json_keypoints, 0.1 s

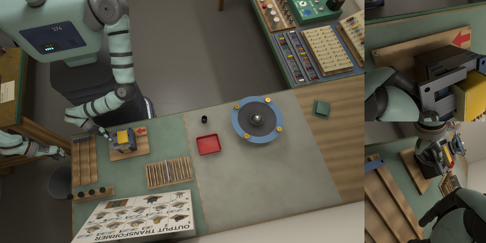R 427 -169 112, 30 2 -95, -2 100 2, 12, tips 13 22 105, 13 57 106, 5 36 62. L 385 63 90, 78 62 2, 9 -14 99, 1, tips 12 -32 104, 17 -46 105, 4 -45 104. Base. Camera 776 393 1097, -38 1 -93, 20 98 -7
{"right": {"points": [391.6, -172.0, 227.0, 427.4, -185.4, 112.1, 426.8, -153.1, 112.7], "thumb": [12.6, 21.6, 104.8], "index": [13.0, 56.8, 105.7], "middle": [4.9, 36.2, 62.2]}, "left": {"points": [290.8, -11.4, 87.6, 385.6, 61.9, 100.3, 383.8, 64.8, 79.9], "thumb": [12.0, -31.8, 103.9], "index": [16.8, -45.5, 104.6], "middle": [3.9, -44.9, 104.4]}, "base": [0.0, 0.0, 0.000]}

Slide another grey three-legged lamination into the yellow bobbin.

{"right": {"points": [391.5, -172.2, 227.0, 427.3, -185.5, 112.1, 426.7, -153.4, 112.7], "thumb": [13.1, 21.4, 104.8], "index": [12.9, 57.1, 105.6], "middle": [4.8, 36.6, 62.4]}, "left": {"points": [291.2, -11.7, 87.0, 385.9, 61.6, 99.4, 384.2, 64.4, 79.7], "thumb": [12.0, -34.9, 102.9], "index": [16.8, -43.5, 103.6], "middle": [3.9, -43.9, 104.4]}, "base": [-0.1, 0.0, 0.000]}
